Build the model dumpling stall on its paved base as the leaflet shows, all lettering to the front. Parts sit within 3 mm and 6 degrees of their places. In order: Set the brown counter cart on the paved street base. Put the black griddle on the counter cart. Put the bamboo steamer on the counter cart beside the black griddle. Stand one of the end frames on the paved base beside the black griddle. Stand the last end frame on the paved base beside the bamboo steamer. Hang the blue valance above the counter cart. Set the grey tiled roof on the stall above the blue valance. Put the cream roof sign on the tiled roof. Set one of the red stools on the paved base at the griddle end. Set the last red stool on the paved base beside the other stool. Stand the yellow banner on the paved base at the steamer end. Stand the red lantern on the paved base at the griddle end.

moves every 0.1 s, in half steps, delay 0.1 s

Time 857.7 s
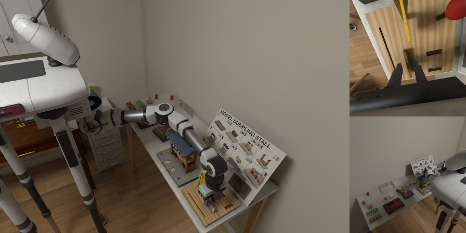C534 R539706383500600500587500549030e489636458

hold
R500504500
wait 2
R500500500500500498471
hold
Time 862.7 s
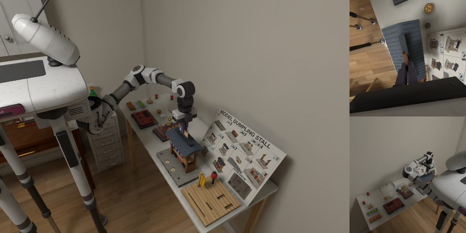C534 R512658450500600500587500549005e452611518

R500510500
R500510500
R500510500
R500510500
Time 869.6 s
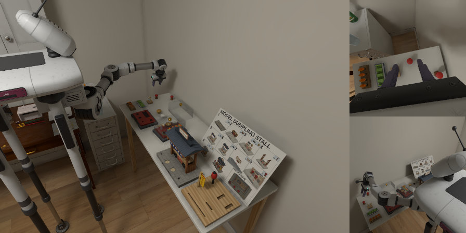C534 R464681635477588541587499549050e397629568

hold
R503502497 B500501500
R505510495
R508534490
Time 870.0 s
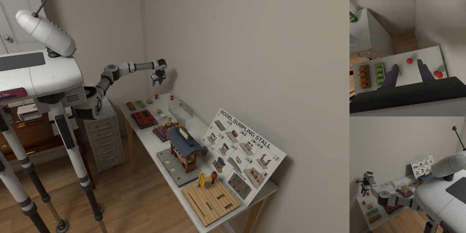C534 R464681634477588541587499549050e397629568

R508560490
R502582500
R493588514
R487578524
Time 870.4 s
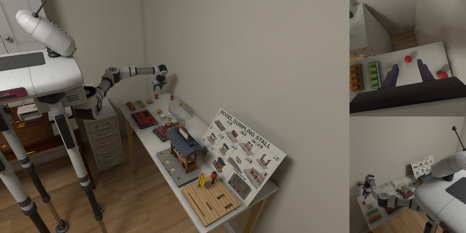C534 R465693634477588541587499549050e397633569

R486564524
R487550522
R488542519
R492532517
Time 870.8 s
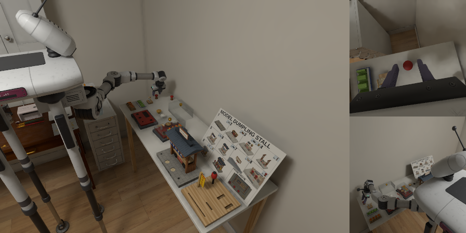C534 R462706638477588541587499549050e398641570

R494524510
R497514505
R499504502
hold
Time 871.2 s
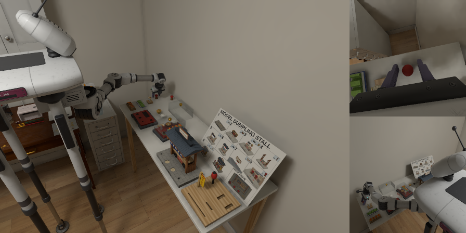C534 R461710640477588541587499549050e398643570

hold
R502500493
R505500486
hold
hold
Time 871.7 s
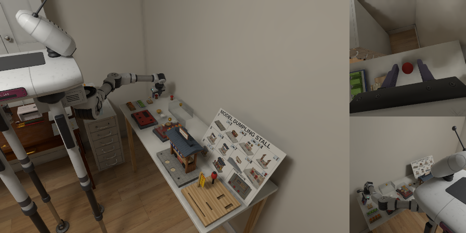C534 R462710639477588541587499549050e398643570

R500500500
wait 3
R500500500500500500460
R500500500500500500460
R500500500500500500460
hold
hold
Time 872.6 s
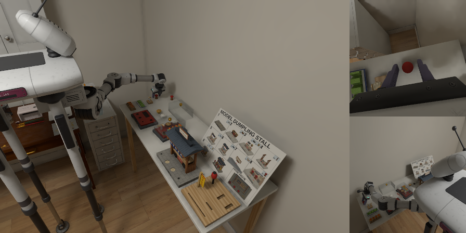C534 R462710639477588541587499549046e398643570

R500500500500500500462
hold
hold
R500498500
R500488500
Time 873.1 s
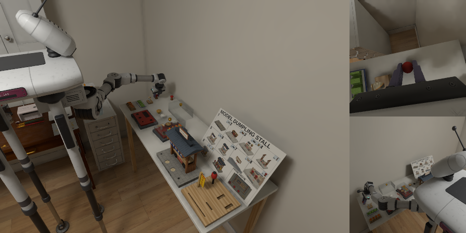C534 R462710639477588541587499549025e398643570

R500474500
R500458500
R501448496500502500500
R508438473500510500500
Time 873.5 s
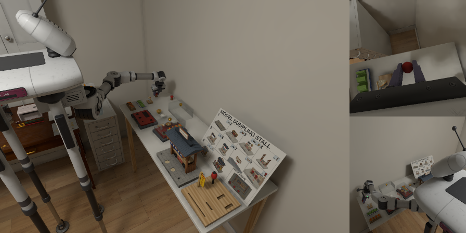C534 R462704639478588541587499549025e397641570

R515436447500520500500
R525448419500530500500e457464501
R527462402498534500500e454472499
R524474391498536500500
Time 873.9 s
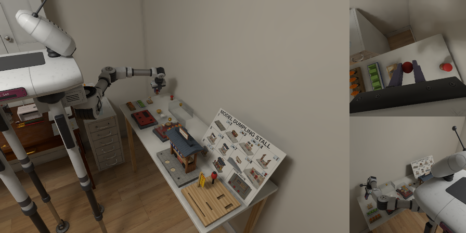C534 R465693627484588545594499535025e391633570

R517478386498534500500
R506484385498532500500
R500486385498530500500
R495488384498528500500
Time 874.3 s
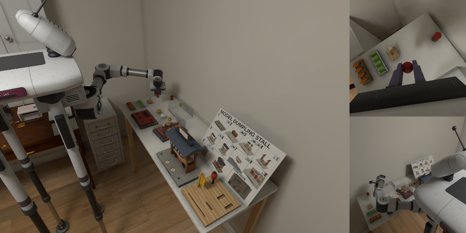C534 R467688604495588547599499512025e382627569

R495490382498526500500
R497490381500526500500e483492496
R497490383500524500500e489492497
R499490383498524500500
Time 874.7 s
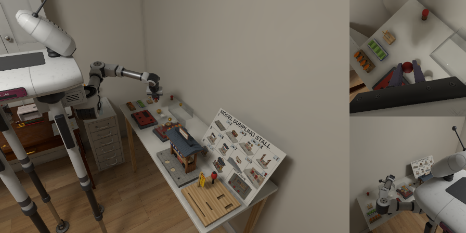C534 R466686581503588548600499494025e376623568

R501490382498524500500
R503490382498522500500
R505492381498522500500
R505492381498520500500
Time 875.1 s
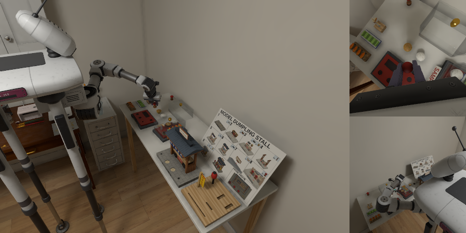C534 R466684557511588546598500478025e377620567

R507492381500520500500
R509492382500518500500e567492497
R509492382498518500500
R509492382498518500500
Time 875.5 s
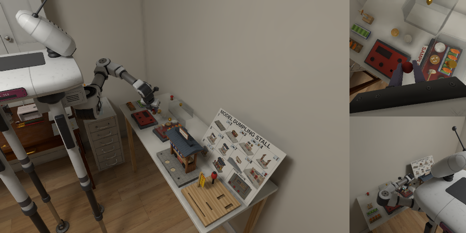C534 R467682534517588545594500465025e388617566

R509492380500518500500
R509494380500518500500
R509494382498518500500
R507492383498518500500
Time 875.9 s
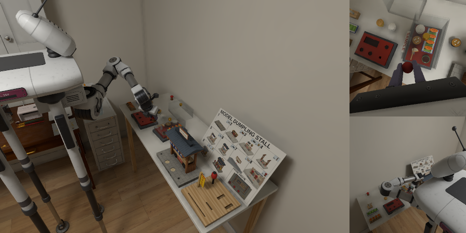C534 R469681510522588542589500454025e406614562

R509492382498518500500
R513496381500520500500e613490434
R520500384500522500500
R529508385500528500500
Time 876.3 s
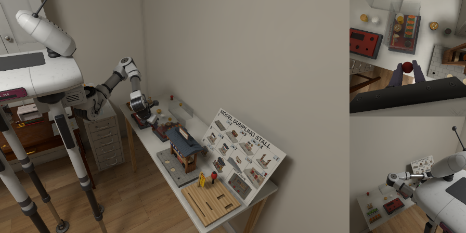C534 R471680486527588539582500443025e428611551

R538516389498532500500
R548524395498536500500
R556530403500538500500
R559544415500538498500
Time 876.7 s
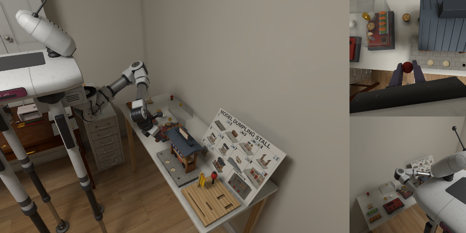C534 R479683465535588532567500426025e447612536

R556556428500534498500
R546564455498524499500e536546472
R535562477498514500500e524544490
R523552494498508500500
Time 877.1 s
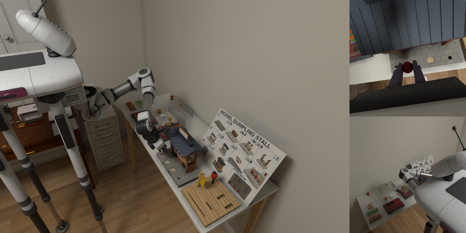C534 R489694452541588524551500414025e458618525

R515536502
R507518502
hold
hold
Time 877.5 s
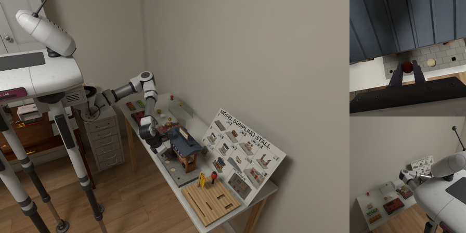C534 R492701452541588523549500413025e459623525

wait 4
R500506494501500498500
R499512490
R499516490
R500514494
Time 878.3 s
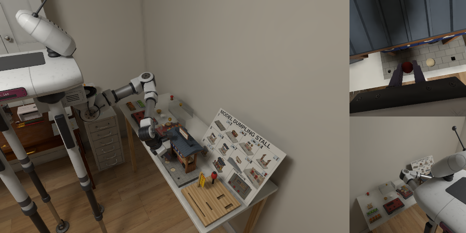C534 R491702450542588523549500413025e460624524

hold
R500504498
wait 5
R500502500
R500506500
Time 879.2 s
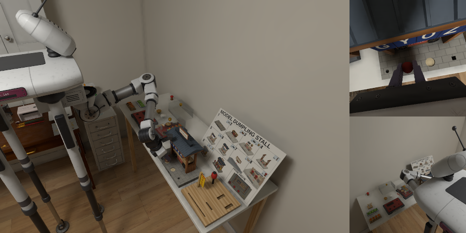C534 R491704450542588523549500413025e461625523

R500510500
R500510500
R500510500
R500510500
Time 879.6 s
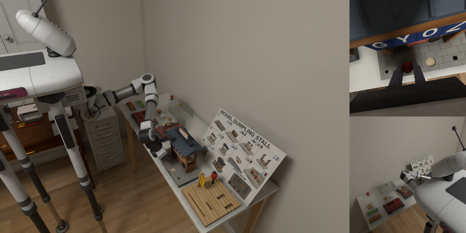C534 R492705450542588523549500413025e462626522

R500508500
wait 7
R500502500500500500540
R500502500500500500540
R500502500500500500540
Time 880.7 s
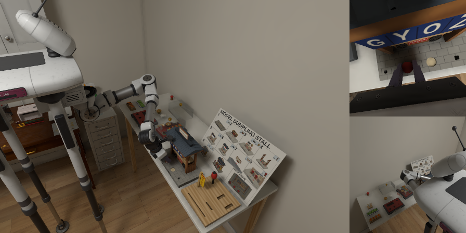C534 R492706450542588523549500413025e462626522

R500502500500500500540
R500500500500500500540
R500498500500500500540
R500498500500500500531
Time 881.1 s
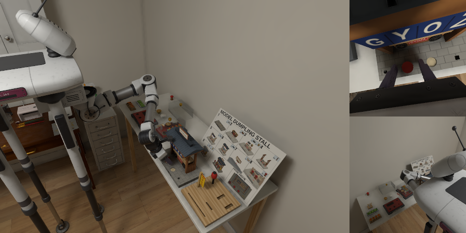C534 R491707450542588523549500413062e462626522

hold
hold
hold
hold
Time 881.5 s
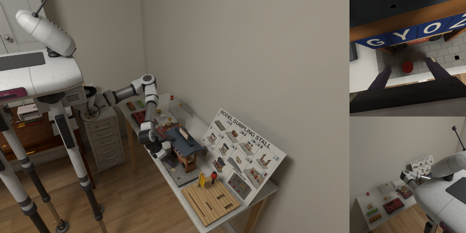C534 R491706450542588523549500413093e462626522

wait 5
R496492499
R490478494
R483460490
R476448486
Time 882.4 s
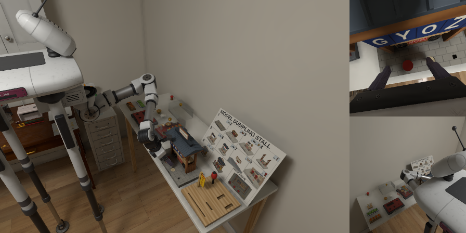C534 R490704449542588523549500413093e462625522

R468434487
R461416491
R462408514e469456524
R467414548500498500500
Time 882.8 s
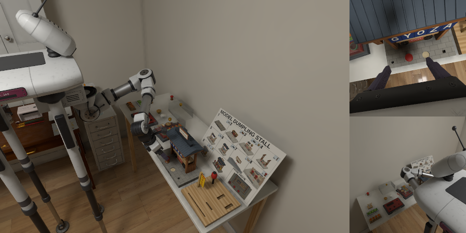C534 R483689447542588523549499413093e460618522

R475424579500496500500
R478430594500496502500
R484438599500496502500
R488448606500496500500
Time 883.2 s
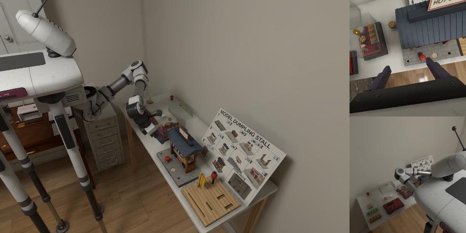C534 R478674462542588524550499414093e447611535

R491460612500494500500e395514591
R495472617e392530585
R499488618500494502500
R503500619502494500500
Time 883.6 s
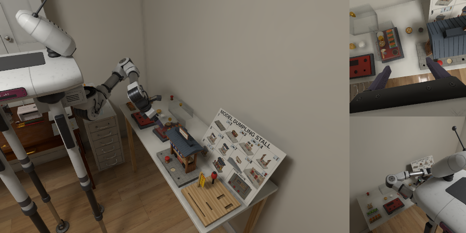C534 R477666485541588524553499415093e426613554

R505510618502494500500
R507514618502494500500
R509516617500494500500
R509518617500494500500
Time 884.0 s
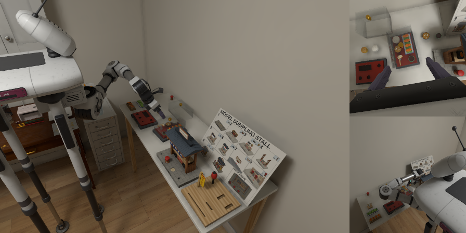C534 R478668508540588526556500417093e404621565

R509518617
R509518617502496500500e427540512
R509516617502494500500e438536507
R509518617500494500500e445530504
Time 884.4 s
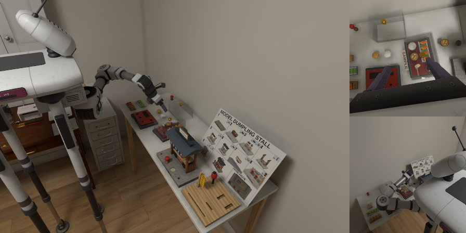C534 R480672532539588527558500419093e387629569

R509518617500494500500e455526501
R511518617e463528501
R511518617502496500500e473526501
R509520617502496500500
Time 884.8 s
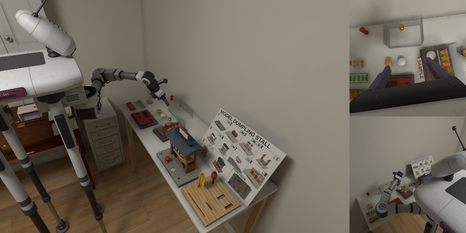C534 R483675555538588528561499421093e377635570

R511520615500494500500
R511522615500494500500
R513524614
R510528613502496500500
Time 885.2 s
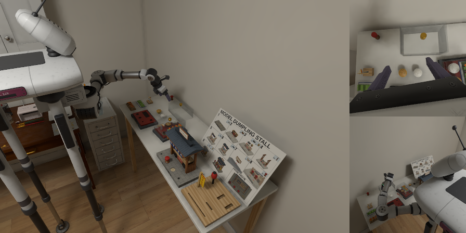C534 R485680579536588530564500423093e374639570

R512530612502494500500
R512530612500494500500e521526503
R514534612500494500500
R513536610500494500500
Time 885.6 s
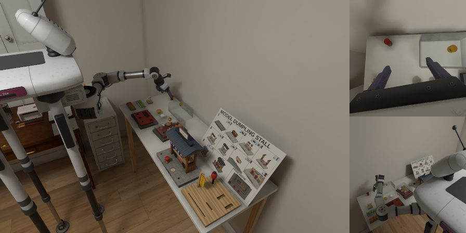C534 R487686602535588531566500425093e376643571

R513536608502494500500
R514534606502494500500
R515538593
R518542572
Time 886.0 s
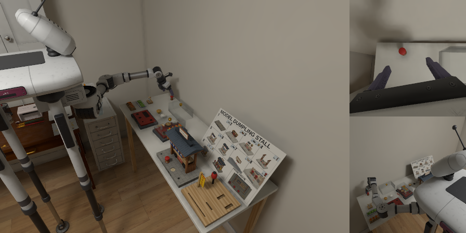C534 R489693624534588532569500428093e384647571

R518540547502498500500
R515532527
R511520512
R505510505
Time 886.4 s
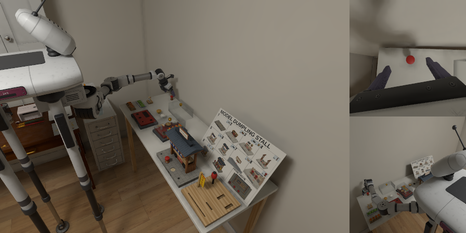C534 R492700633534588533570500428093e392650570

hold
hold
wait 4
R502498500
hold
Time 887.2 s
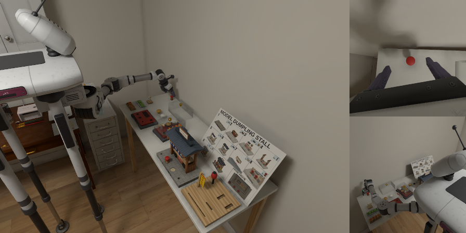C534 R493701633534588533570501428093e393651570

hold
hold
R509508496498500500500
R515518492
R518530498
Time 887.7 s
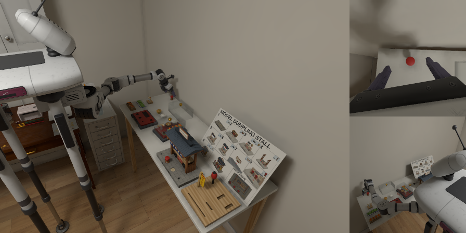C534 R493701633534588533570500428093e394651570

R515534509
R513532509
R508524508
R503512505
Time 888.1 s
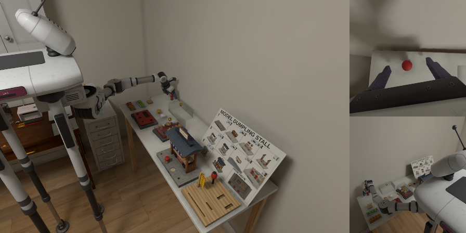C534 R497707633533588532570500428093e398654569

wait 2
R500500500
hold
R500500500500500500460
R500500500500500500460
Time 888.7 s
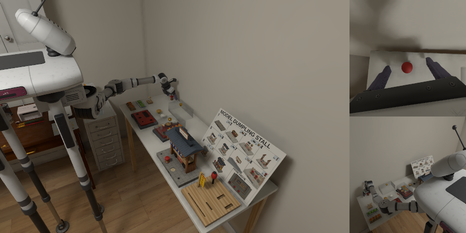C534 R497709634534588533570500428093e399655569

R500500500500500500460
R500500500500500500460
R500500500500500500460
R500500500500500500460
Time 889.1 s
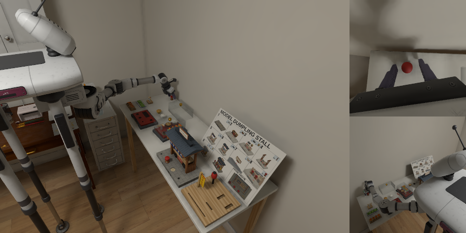C534 R497709634534588533570500428049e399655569

R500500500500500500460
R500500500500500500473
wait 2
R500494500
R500480500
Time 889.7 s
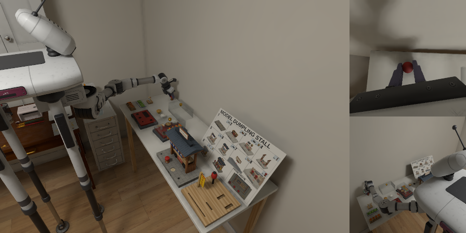C534 R497709634534588533570500428025e399655569

R500464500
R500448498
R497442480e487480505
R493440448
